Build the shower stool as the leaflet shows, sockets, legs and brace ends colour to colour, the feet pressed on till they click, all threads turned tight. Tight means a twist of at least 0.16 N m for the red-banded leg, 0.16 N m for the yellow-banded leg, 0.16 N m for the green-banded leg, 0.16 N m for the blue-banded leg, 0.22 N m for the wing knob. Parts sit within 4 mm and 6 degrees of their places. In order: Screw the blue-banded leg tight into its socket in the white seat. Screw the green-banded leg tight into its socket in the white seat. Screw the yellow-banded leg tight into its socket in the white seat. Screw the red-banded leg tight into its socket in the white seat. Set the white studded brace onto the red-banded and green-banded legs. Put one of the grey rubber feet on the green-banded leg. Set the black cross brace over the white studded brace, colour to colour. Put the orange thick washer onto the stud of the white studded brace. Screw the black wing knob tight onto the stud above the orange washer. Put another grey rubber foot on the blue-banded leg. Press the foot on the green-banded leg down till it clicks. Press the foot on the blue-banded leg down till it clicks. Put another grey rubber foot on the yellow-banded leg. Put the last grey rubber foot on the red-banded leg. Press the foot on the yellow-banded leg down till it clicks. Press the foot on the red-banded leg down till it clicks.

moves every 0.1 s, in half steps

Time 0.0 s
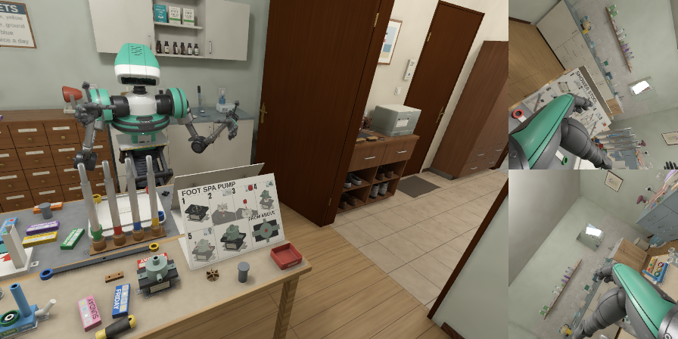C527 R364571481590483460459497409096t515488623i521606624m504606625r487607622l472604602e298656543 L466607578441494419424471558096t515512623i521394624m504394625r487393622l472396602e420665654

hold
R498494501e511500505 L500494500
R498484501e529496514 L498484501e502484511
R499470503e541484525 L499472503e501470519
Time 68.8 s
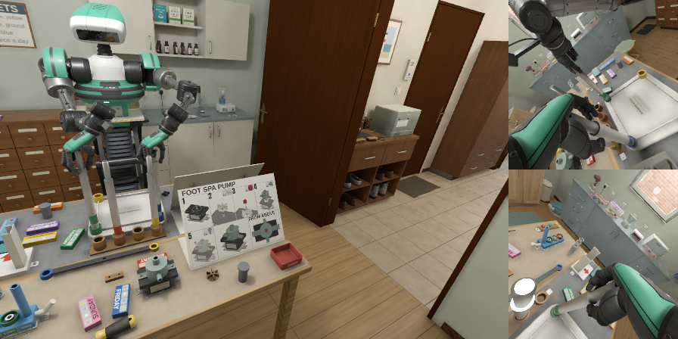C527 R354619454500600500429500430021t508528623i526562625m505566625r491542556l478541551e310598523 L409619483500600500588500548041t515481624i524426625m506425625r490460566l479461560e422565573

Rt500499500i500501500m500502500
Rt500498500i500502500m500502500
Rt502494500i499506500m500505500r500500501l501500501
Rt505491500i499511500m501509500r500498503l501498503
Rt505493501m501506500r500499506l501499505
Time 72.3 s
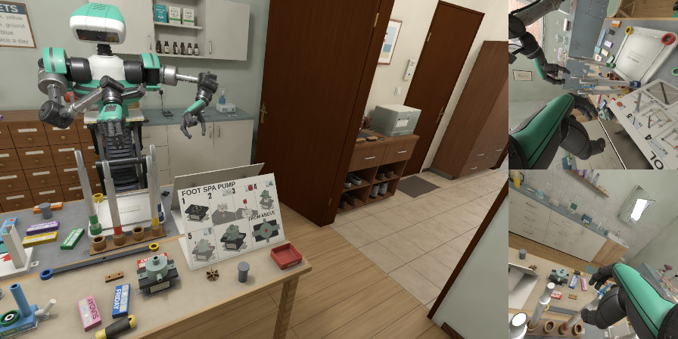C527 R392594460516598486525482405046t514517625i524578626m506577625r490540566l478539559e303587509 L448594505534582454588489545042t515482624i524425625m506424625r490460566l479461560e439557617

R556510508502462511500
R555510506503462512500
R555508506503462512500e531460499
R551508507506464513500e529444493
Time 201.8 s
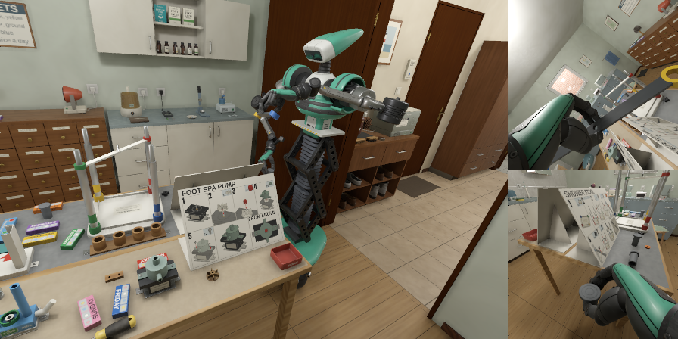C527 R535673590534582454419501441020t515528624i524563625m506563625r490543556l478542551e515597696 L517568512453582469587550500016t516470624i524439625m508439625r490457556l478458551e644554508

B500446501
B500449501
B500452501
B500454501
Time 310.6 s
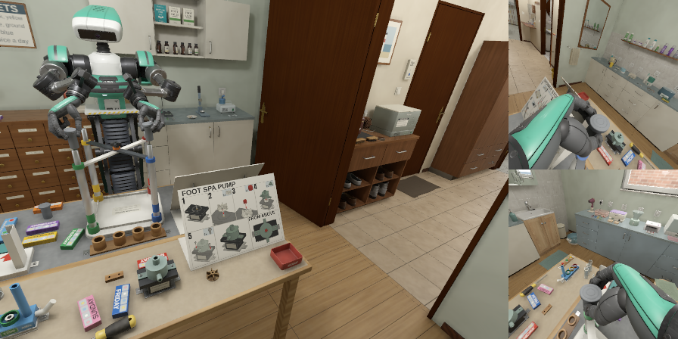C527 R350588455538586466428504430020t515528624i524562626m506563625r490543556l478542551e282565537 L408585483507557418400500491022t514473624i523437625m506436624r490457556l478458551e391571603

L498516501
Lt503484496m500507498
hold
hold
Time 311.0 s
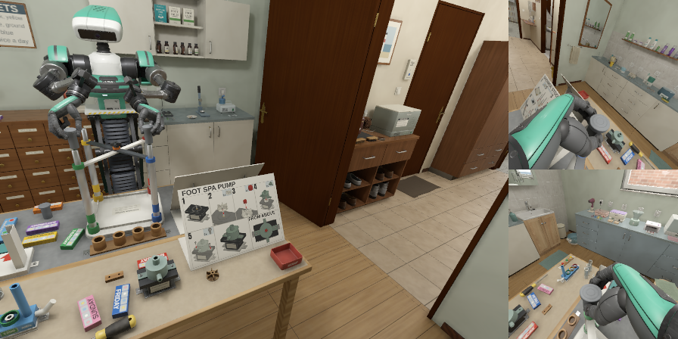C527 R350588455538586466428504430020t515528624i524562626m506563625r490543556l478542551e282565537 L408587483507557418400500491022t515473624i523437625m506436625r490457556l478458551e391572603

hold
R498506501498500501500 L503506501
R497514502495500503500 L503514501
R497520502 L502522499
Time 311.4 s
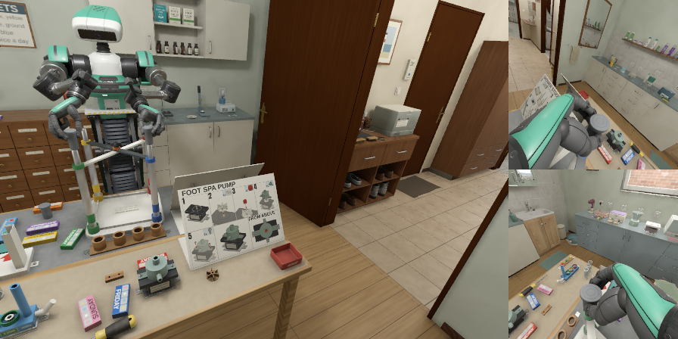C527 R350589455537586464428502430020t515528624i524562626m506563625r490543556l478542551e281566537 L408588483507557418400500491022t515473624i523437625m506436625r490457556l478458551e391573603

R498522501 L500522500
R500524500 L498524501
R500528500 L498528501
R502528499 L499528498t499484495i499509497
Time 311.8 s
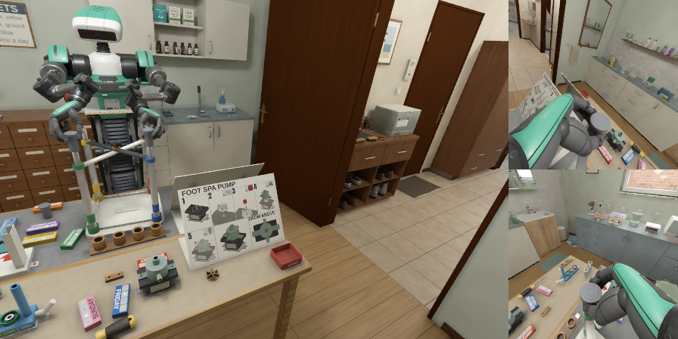C527 R350592456537585463428501430021t516527624i524563626m506563624r490543556l478542551e281568538 L408591483508556418400500491023t518473624i524436625m507436625r490457556l478458551e390574603

R502526496
Ri498489496m500493498
L503506493
hold
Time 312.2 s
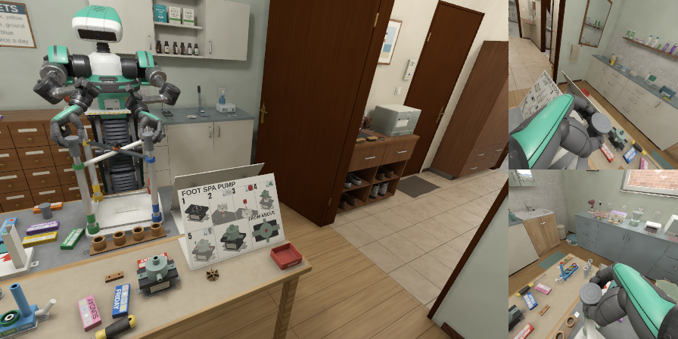C527 R350595455537586464428501430023t515525624i524563626m505564624r490543556l478542551e281569538 L408595482507557418400500491025t516475624i524436625m506435625r490457556l478458551e390575603

hold
R499514503 L499514503497500499500
R501532502 L499534503494500499500
R500544500 L499546503494500499500e501518509
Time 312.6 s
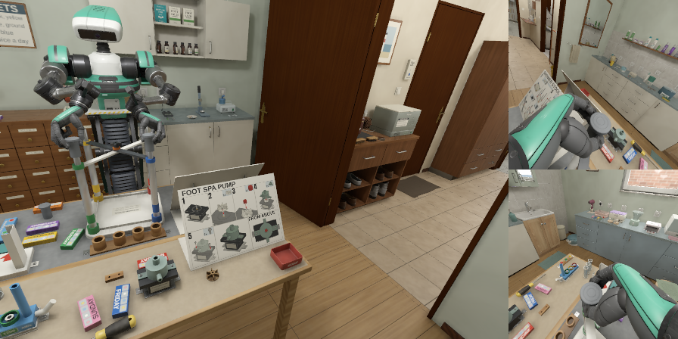C527 R350597456537585463428501430025t515525624i525564626m506565625r490543556l478542551e281570538 L408597483507555417400500491026t516476624i524435625m506435625r490457556l478458551e390577604

R500546500 L498548504496500498500e501516509
R501534502 L498534504t498481495
R499516503 L498518504
hold
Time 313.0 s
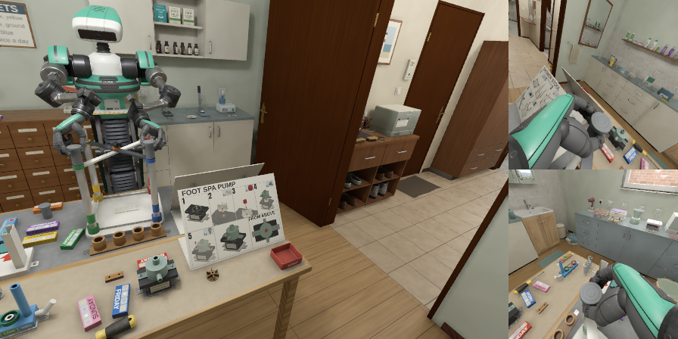C527 R350604456537586464428501430025t515525624i525564626m506565625r490543556l478542551e280573539 L408603483508554416400501491026t516476624i524435626m506435625r490457556l478458551e390579605

hold
hold
hold
Rt501513497i498492498m500494499 Lt498488497i499506498m500505498
Rt500502500i500499500m500499500 Lt500498500i500501500m500501500
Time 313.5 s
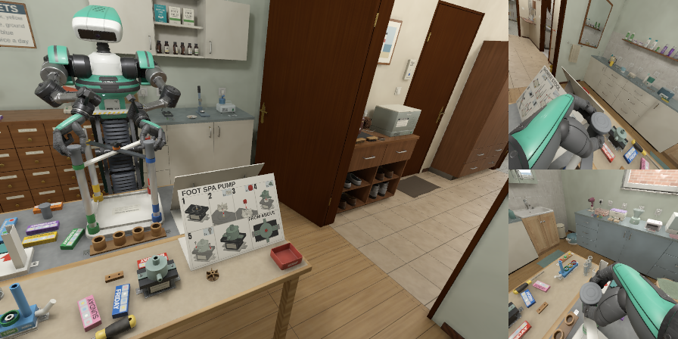C527 R350603456537586464428501430025t516525624i525565626m506565625r490543556l478542551e280573539 L408603483508554416400501491027t516476624i524434626m506434625r490457556l478458551e390579605

Rt500499500i500501500m500501500 Lt500501500i500499500m500499500
Rt500499500i500501500m500502500 Lt500502500i500499500m500499500
Rt499499500i500501500m500502500 Lt500502500i500499500m500498500
Rt500498500i500502500m500503500 Lt500502500i500498500m500498500
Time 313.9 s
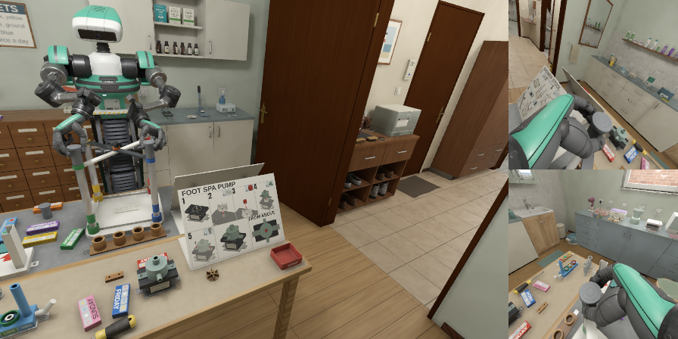C527 R350604456537586464428501430030t516523625i525567626m505568625r490543556l478542551e280573539 L408603484508554416400501491032t517478624i524432626m507432626r490457556l478458551e390579605

Rt499494500i499510499m500507500r500499502l500499502 Lt499507500i500491500m500491500r500501502l500501502
Rt500489500i499515499m500512500r500497504l500499503 Lt499511500i499487499m500487499r500503504l500501503
Rt500491500i499512499m501511500r500498506l501498506 Lt499508500r500502506l501502506
Ri499505500r500500504l500500504 Lt499503500m500495500r500501504l500500504
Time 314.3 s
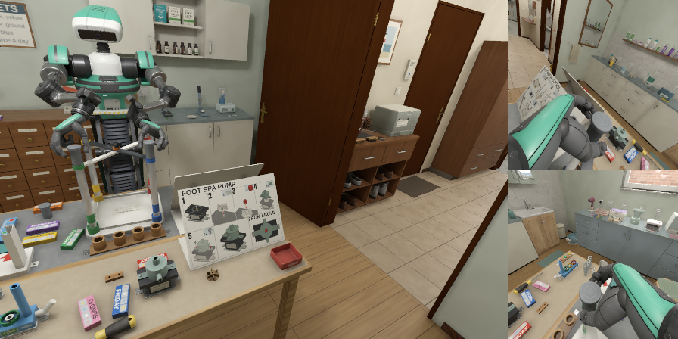C527 R350604456537586464428501430053t515513625i524582625m506580625r490541561l478540555e280573539 L408603484508554416400501491054t515488624i524419625m507419625r490460561l478460555e390579605

Rt500499500r500500503l500500502 Ll500500502
Rr500500502l500500502 Lr500500502l500500502
R500490500r500500502 L500492500
R498466501r500500502 L501478502r500500502
R501448502504500502500r500500502l501500501 L501462502503500501500r500500502l501500501
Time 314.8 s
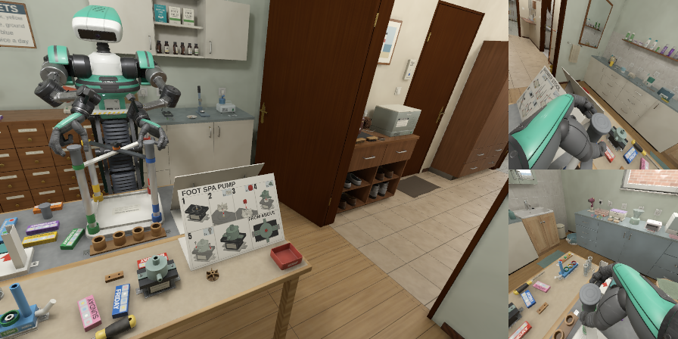C527 R350602456537586464428501430054t515512625i523581626m506581625r490541564l478540558e280572538 L408602484508554416400501491054t515488624i523419625m507419625r490460564l478460558e390579605

R504446499508500509500l501500501 L499450498510500500500r500500502l501500501
R511456498513500515500 L498450497518500502500
R514470495517500518500l500499501 L497462492524500503500l500501501
R511484498515500514500 L498478489528500503500
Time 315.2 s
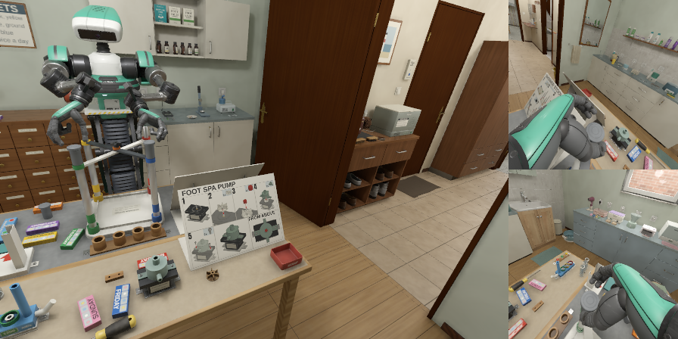C527 R351592455529591472428501430054t515512625i523581626m506581625r490541566l479539559e290559542 L408593483507563423400501491054t515488624i523418625m507419625r490460566l479461559e389573602

R504492499507500510500 L497484488530500501500
L495484489531500503500
R497498499500500500500 L492486488527500504500
L494490492521500503500
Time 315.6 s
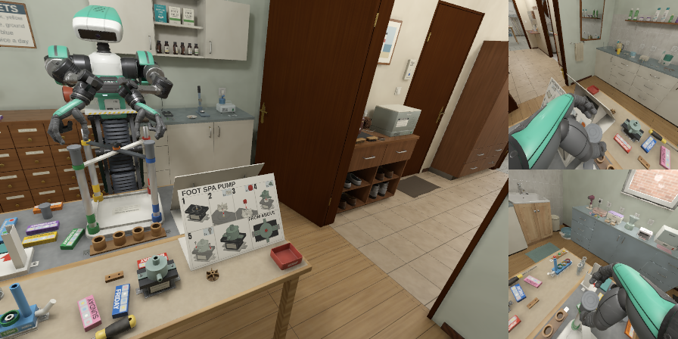C527 R352591456526593475428501430054t515512625i523581626m506581625r490541566l479539559e298551547 L407590481506578437400500491054t515487624i523418625m507419625r490460566l478461560e381565594

L497494495
L500496500504500499500
hold
hold
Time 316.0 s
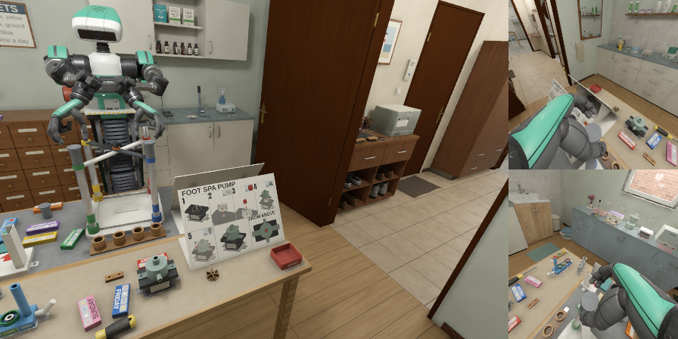C527 R352591455526593475428501430054t515512625i523581626m506581625r490541566l479539559e297551546 L407590481505581442400500491054t515487624i523418625m507419625r490460566l478461560e378562592

R500498500499490498500t500503500i500497500m500497500 L500500500502508499500t500497500i500503500m500503500
R498500501499478498500t500508500i500492500m500492500e432552449 L500500500504516499500t500491500i500508500m500509500
R496504501499472498500t500512500i500488500m500488500 L502500499507522500500t500488500i500512500m500512500
R498504501499472498500t500511500i500487500m500488500 L502500499507522500500t500489500i500512500m500512500
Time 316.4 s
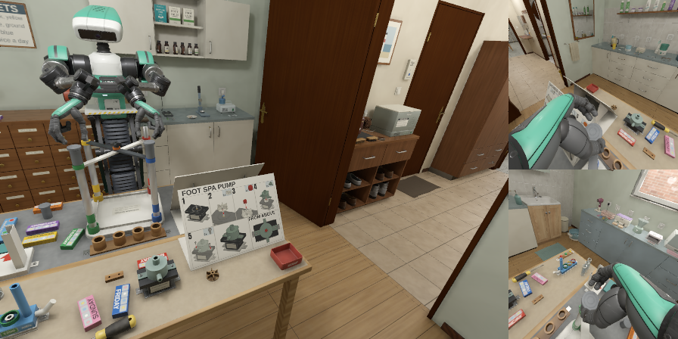C527 R352592456529593477437501422039t515520625i524574626m506573625r490541566l479539559e287559539 L407590481500583444400501501038t515480624i523426625m507427625r490460566l478461560e381563593

R501500502499472498500t500511500i500486500m500488500 L500500500507522500500t500490500i500511500m500512500
R501498502497474499500t500511500i500488500m500488500 L504500502507522500500t500491500i500511500m500512500
R501500502497474499500t500511500m500495500 L504498502506522498500t500490500i500509500m500506500e516494509
R500500500499474498500t500505500m500495500 L503500501506520498500t500497500i500504500m500504500
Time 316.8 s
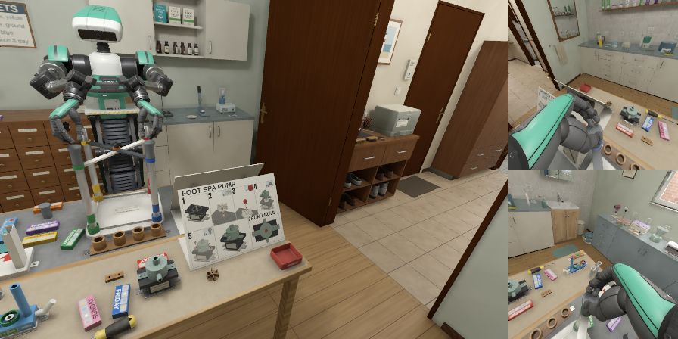C527 R352592456534592482453500412011t515533625i524558626m506560625r490541566l479539559e279564536 L407590481492586449401501516012t515468624i524440625m507441626r490460566l478461560e384562595

R497500499499484498500t500503499i500497499m500497499 L500498500504514499500t500496500i500503500m500502500
R497500499499494498500i500499500m500498500 Lt500497499m500503499
Lt501487496i499506498m499507497r500500498l501499498
L500502500t500498499i500501499m500501499r501500500l501500500
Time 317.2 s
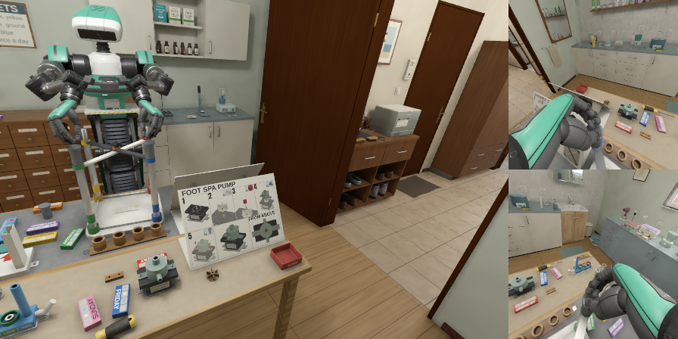C527 R352592456536592484460500408006t516536624i524557626m507557625r490541566l479539559e276566535 L407590481489587451403501523002t515461623i523444625m506445624r490460565l479461559e384562595

R502512499 L502512499t501493498i499503499m500503499r500500499l500500499
R502524496 L501524497t499505502i501497501m500496501r500500501l500500501
R502530496 L502530496t500500501i500499500m499500500
R502528496 L502528496t499505502i501498501m500497501
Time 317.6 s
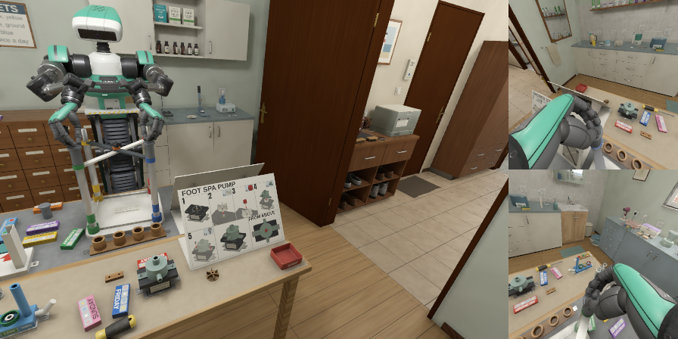C527 R352594455536592483460499408005t516536624i524557626m506555624r490541566l479539559e276567535 L407593481489586451403501523000t515460623i523444624m506446623r490460566l479461559e384563595

R503536498 L502532496t500503501m500496503
R505540497 L502538496m501495504
R505540497m500503504 L504540495
R505536497m499503504 L504536495m500494505
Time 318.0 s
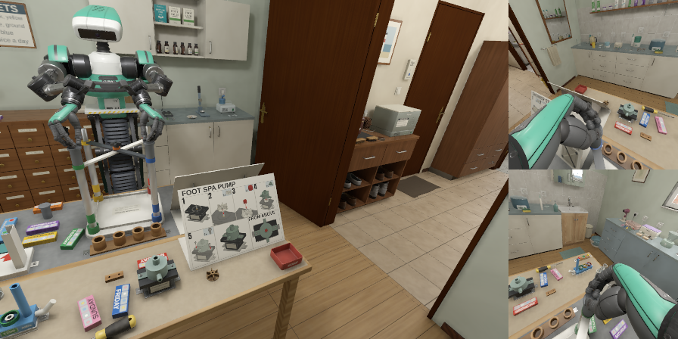C527 R352595455537591482460498408005t516536624i524557626m507555622r490541566l479539559e277567536 L407593481490586449403502523003t515463624i524443625m507447622r490460566l479461559e383563595

R502518499i500499499m499505504 L502518496m500493506
R501498502t500506498i499496498m499501502r500500499l500501499 L499498498m500492507
R501484502t501512496i499494497m500498499r500500497l501500497 L500484500m500492506
R498474501t501514495i499494498m500495498l501501497 L501474502m500492505
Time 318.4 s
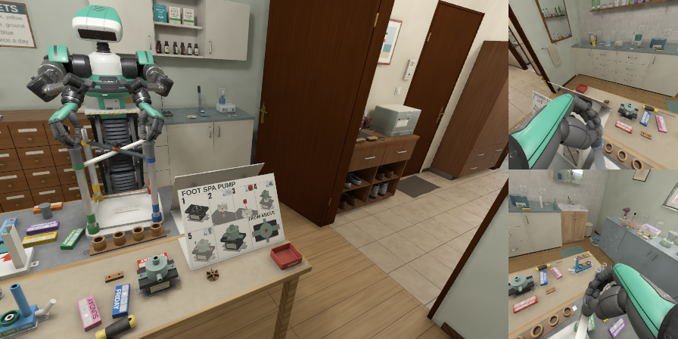C527 R352594456536592484460499408000t516542622i523553624m506556624r490541565l479539558e276567535 L407592481489587451403501523006t515463624i524443625m506442627r490460566l479461559e384563595

R498474504r500500497e496484493 L499476503
Rt501507497r500500497l501500498 Lm500503498
Rt500492503i501504501m500503502r500500502l500499503 Lm500505496
Rr500500502 Lm500505497
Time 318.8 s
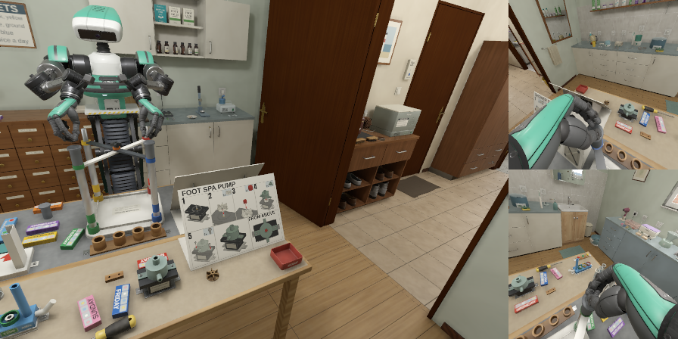C527 R352591456536592484460500409000t515544622i523554625m506554623r490541562l479539556e276565535 L407589481489586451403501522006t515463624i524443625m506441627r490460566l479461559e384562595

R501500497l500500503
Rm500501501r500500502
hold
L500500500
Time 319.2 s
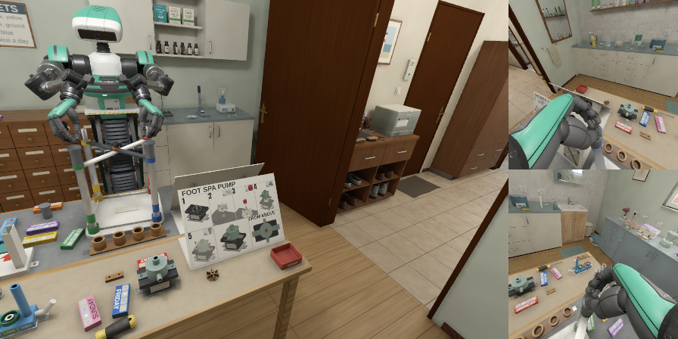C527 R352591456536592484460500409005t515537624i524557625m506557625r490541565l479539559e276565534 L407589481489587451403501522005t515463624i524443625m506443626r490460566l479461559e384562595

hold
hold
hold
L502510499504512499500
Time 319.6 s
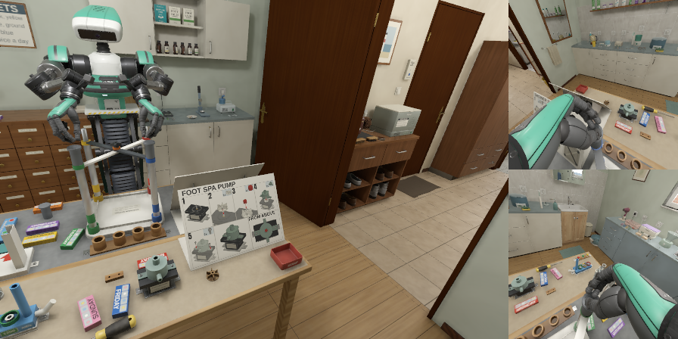C527 R352591456536592484460500408005t515537624i524557625m506557625r490541566l479539559e276565534 L407589481489587451403501522005t515463624i524443625m506443626r490460566l479461559e384562595

L502518499508522497500
L503524498511528495500
L503524498511528495500
L501526497508518497500
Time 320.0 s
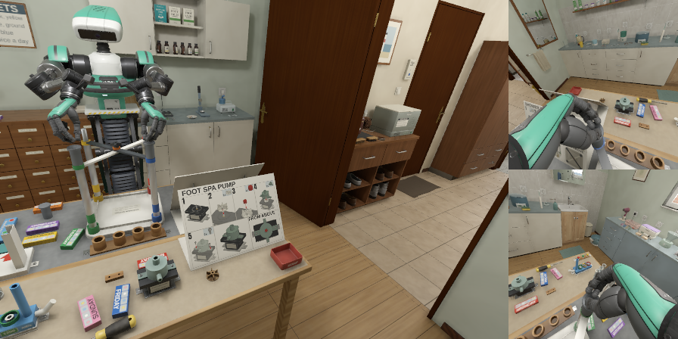C527 R352591456536592484460500408005t515537624i524557625m506557625r490541566l479539559e276565534 L407593481484590459408501539004t515463624i524443625m506445624r490460566l479461559e384562595

L501538497m500498501
L502546496
L502550496m500494504
L503552498m500493505
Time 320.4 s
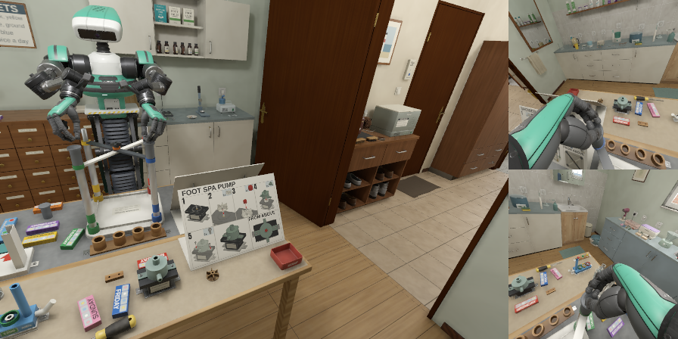C527 R351590457536592484460499408005t515537624i524557625m506557625r490541566l479539559e276565534 L407594480484590460409503542002t516462624i524443625m506447622r490460566l479461559e382562594

L503546498t499501500m500492506
L502526499505498504500
L501502502m500491507e508494504
L499484503t500498500i499501500m500494504e511488509
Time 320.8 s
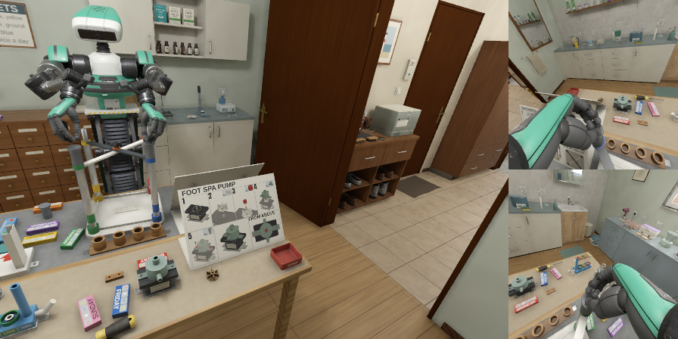C527 R352591456536592484460500408005t515537624i524557625m506557625r490541566l479539559e276565535 L407593481483590461409501542004t515463624i524443625m506446623r490460566l479461559e383561594

L498472504t500500501i499500500m500496502
L498476504t500501500
Lm500502500
L498496504i501500500
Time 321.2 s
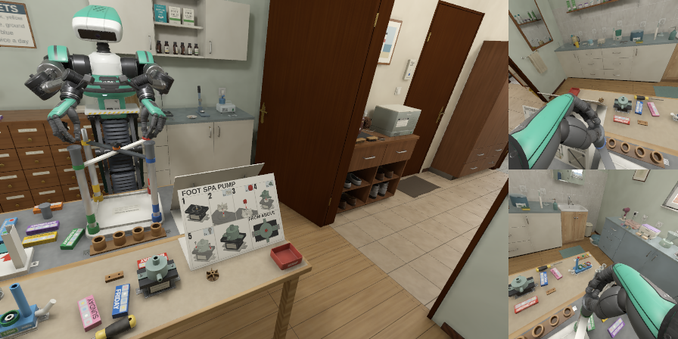C527 R352591456536592484460500408005t515537624i524557625m506557625r490541566l479539559e276565534 L407590481482591461409500542006t515463624i523443625m506442626r490460566l479461559e384560595

Lm500501500
hold
R500496500t500497500i500503500m500503500 L502498499t500503500i500496500m500497499
R496478501t500491500i500508500m500508500 L503480505499500498500t500509500i500491500m500491500
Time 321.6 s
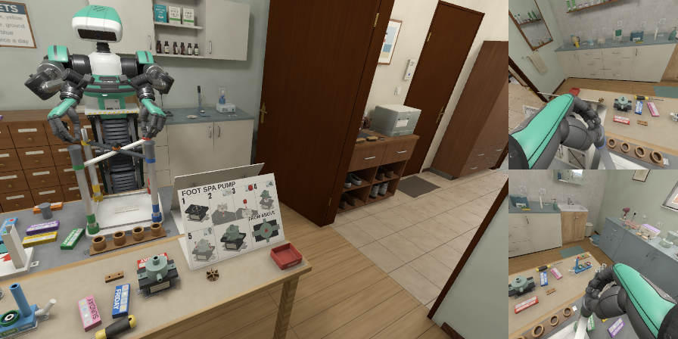C527 R352591456536592484460500408006t515536624i524558625m506558625r490541566l479539559e276565534 L407590481482591461409500542007t515464624i524443625m506442625r490460566l479461559e385560595

R486464500494500499500t500486500i500513500m500513500 L509464513497498495500t500514500i500486500m500486500
R455482501484504501500t500483500i500516500m500516500 L533486538495490486500t500516500i500484500m500484500
R424518505473506503500t500483500i500517500m500517500 L555524564493482478500t500517500i500483500m500483500
R409548515472506505500t500488500 L564550577492478477500m500489500
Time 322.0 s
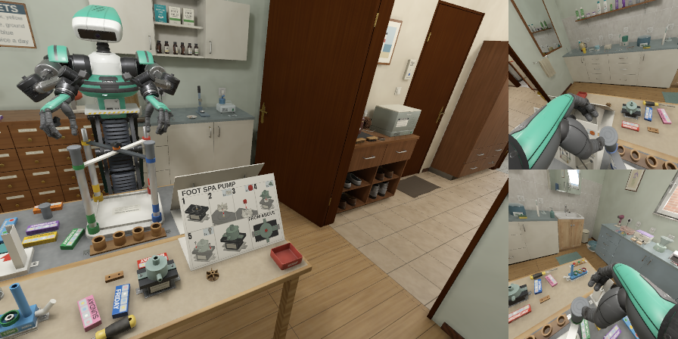C527 R344588456534590474458490410043t515518624i524576625m506576625r490541566l479539559e266569532 L414588488493590458407510536044t515482624i524424625m506423625r490460566l479461559e393563602

R414562527476504504500 L563554578490478478500e560542575
R421570537481504503500 L561558577492476481500
R424574541485504506500 L560562578493476483500
R425576543487504506500e414534519 L556566576494474485500
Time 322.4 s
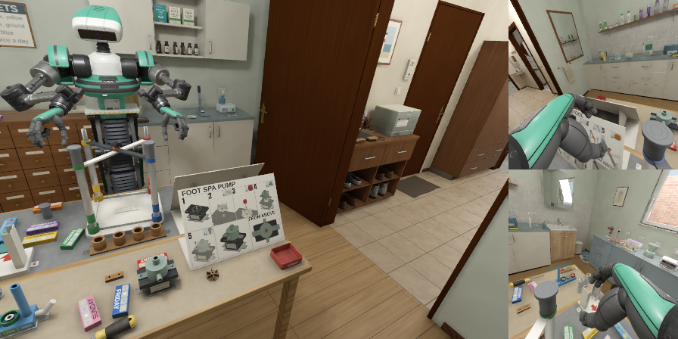C527 R327601462531586459456475414055t515512624i524582625m506582625r490541566l479539559e245581534 L427599504514587453405525519056t515489624i524418625m506418625r490460566l479461559e403572617

R427578542491506504500e421526522 L552570573493472486500
R430580540494512499500e435526525 L545578571493472490500
R432580539499518496500e447526526 L537582569492470496500
R433582536503524493500e459526525 L527588569493470500500
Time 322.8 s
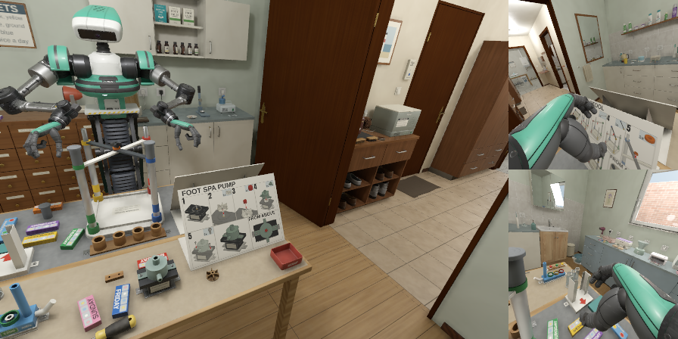C527 R314615469527584453451470418055t515511624i524582625m506582625r490541566l479539559e231586539 L436613517528583452405532501056t515489624i524418625m506418625r490460566l479461559e406579626

R432582531504528492500e465526526 L521592568493470504500
R432582529505530489500e470524527 L513594566492470510500
R432584524507530488500e472522526 L506594566492472513500
R434586520508530487500e478522525 L499594563493472514500
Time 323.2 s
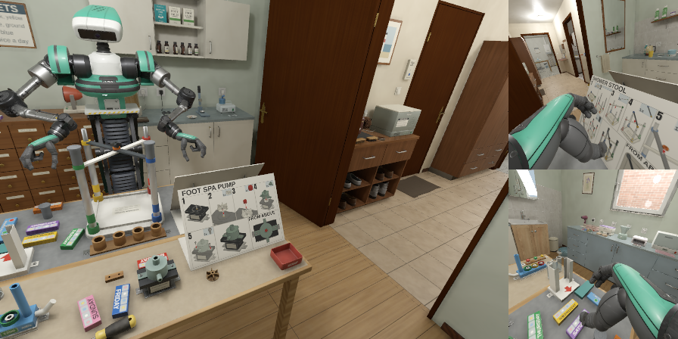C527 R298634476523583450432477430055t515511624i524582625m506582625r490541566l479539559e224591544 L440634533534582454406526477056t515489624i524418625m506418625r490460566l479461559e404586632

R436588516508530487500e482524524 L495596564491474516500
R442590515507532486500e490524524 L489594563491474516500
R450594515508532483500e500528524 L486594565492474517500
R465600516505532479500e511532524 L480594564490474517500
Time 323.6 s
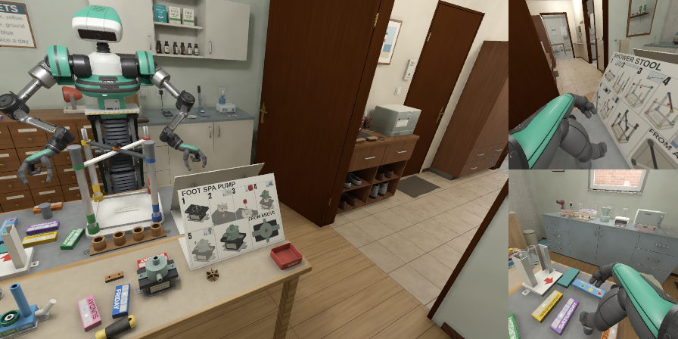C527 R286653479521584449416489446055t515511624i524582625m506582625r490541566l479539559e221596549 L439654546534583455410514458056t515489624i524418625m506418625r490460566l479461559e402593637

R478600517504528481500 L478592563487476516500
R492586517503518486500 L476578554487480513500
R501566516502508492500 L480558542490484509500
R505538511 L487532523493490504500
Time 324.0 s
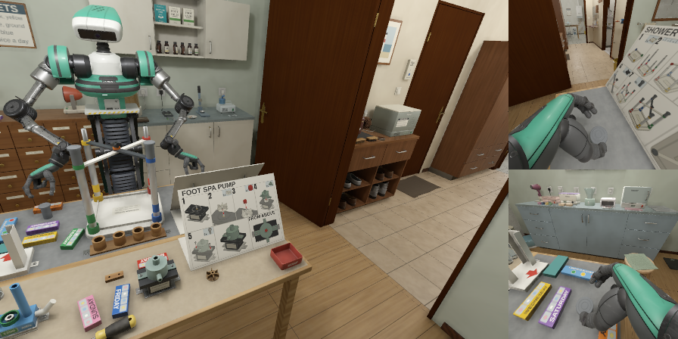C527 R283669482523582448409499458055t515511624i524582625m506582625r490541566l479539559e225603554 L435669556533582453416502446056t515489624i524418625m506418625r490460566l479461559e399599643

hold
L500500500
hold
hold
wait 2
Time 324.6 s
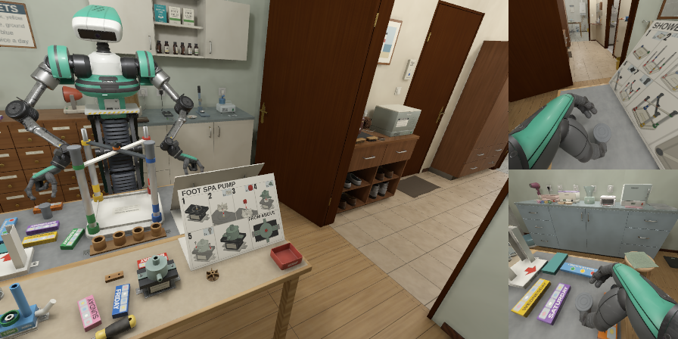C527 R284672483523582448409499459055t515511624i524582625m506582625r490541566l479539559e226603554 L434671558533582453418500443056t515489624i524418625m506418625r490460566l479461559e398600643

R500498500 L498498501
hold
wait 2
R502520492 L504522495
R504542485499500498500 L508544490e485510474
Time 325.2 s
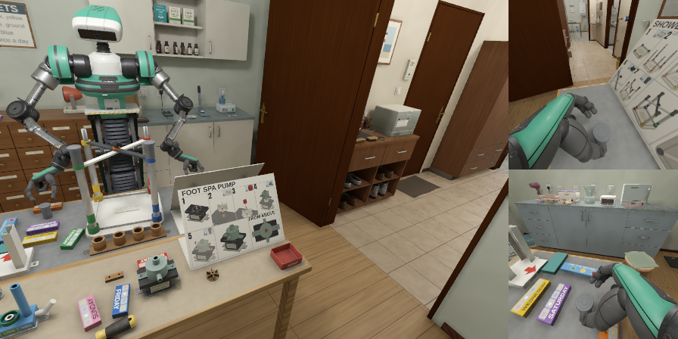C527 R284675482523582448409499459055t515511624i524582625m506582625r490541566l479539559e227604554 L434674558533582453418500443056t515489624i524418625m506418625r490460566l479461559e398600643

R507554486 L508554487501500502500
R507552486 L510548486
R505542489 L506540491
R504528495 L504528495
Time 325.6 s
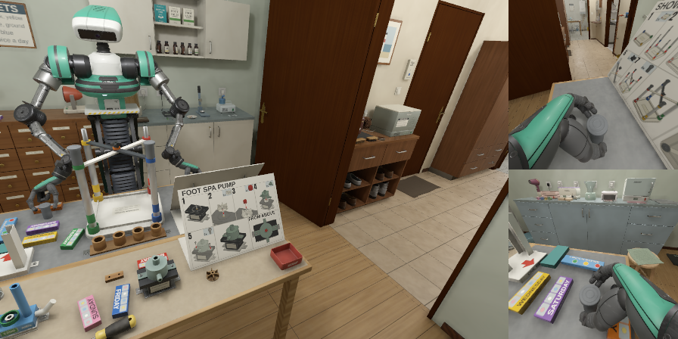C527 R285685479524582447409500459055t515511624i524582625m506582625r490541566l479539559e234607555 L436684555533582453418500443056t515489624i524418625m506418625r490460566l479461559e393603636

R502514499 L501514497
hold
L500500500
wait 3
Rt500507500i500495500m500495500 L500500500t500494500i500505500m500505500
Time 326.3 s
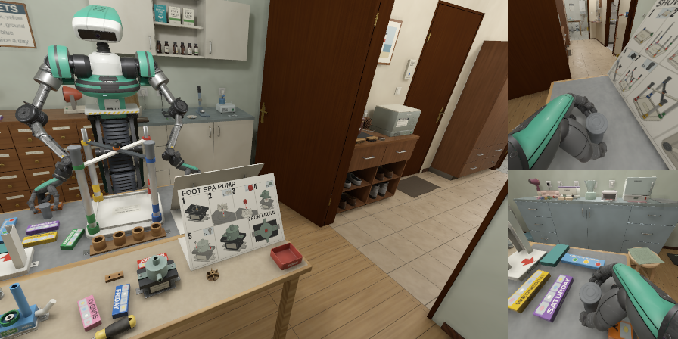C527 R285686479524582447409500459055t515512624i524582625m506582625r490541566l479539559e235608556 L436685555533582453418500443056t515489624i524418625m506418625r490460566l479461559e392603635

R499500503
Rt500506500i500495500m500495500 Lt500495500i500505500m500505500
Rt500504500i500495500m500495500 Lt500496500i500505500m500505500
Rt500504500i500495500m500495500 Lt500496500i500505500m500505500
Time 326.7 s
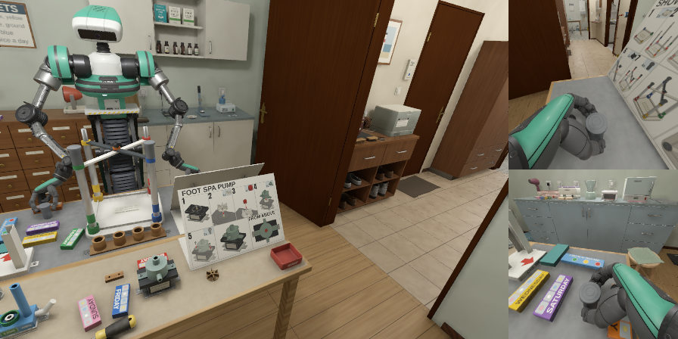C527 R285686480524582447409500459040t515519625i524574625m506575625r490541566l479539559e235608556 L436685555533582453418500443042t515482624i524425625m506425625r490460566l479461559e392604635

Rt500504500i500495500m500495500 Li500505500m500505500
Rt500504500i500495500m500495500 Lt500497500i500505500m500505500
Rt500504500i500495500m500495500 Lt500496500i500505500m500505500
Rt499504500i500495500m500495500 Lt500496500i500505500m500505500
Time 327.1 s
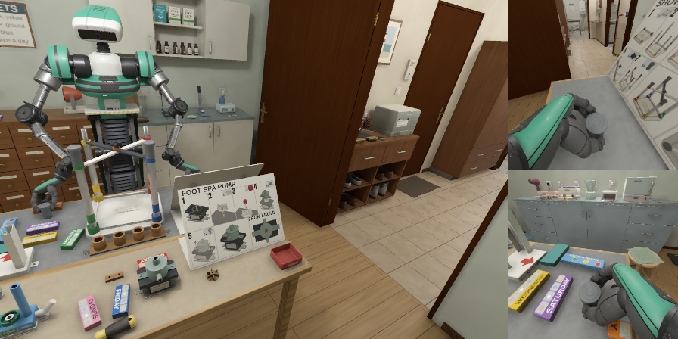C527 R285686480524582447409500459030t516524625i524568625m506569626r490541566l479539559e235608556 L436685555533582453418500443031t515478624i524432625m506432625r490460566l479461559e392603635

Rt499505500i500495500m500495500 Lt500496500i500505500m500505500
Rt500503499i499499500m500498499 Lt500501500i500505500m500501500
Rt501511497i499496499m500496498r500500499l500500499 Lt500496499i499502499m500502499
Rt502519495i499493498m500493497r500500497l500500497 Lt501487498i499504499m500505498r500500498l500500498
